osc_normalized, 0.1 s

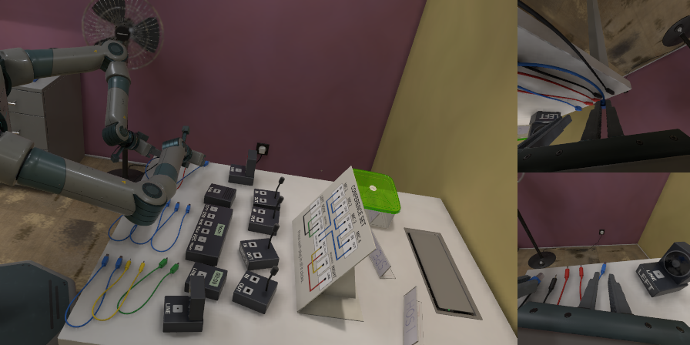R 765 129 55, 56 59 -57, 72 -69 0, 21. L 633 211 49, 73 37 -58, -45 89 -1, 11. Base. Camera 258 -1326 949, 41 76 -51, 91 -39 15

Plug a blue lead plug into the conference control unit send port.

[0.053, 0.064, -0.025, -0.012, -0.003, -0.041, 0.67, 0.000, 0.000, 0.000, 0.000, 0.000, 0.000, 1.00, 0.000, 0.000, 0.000]
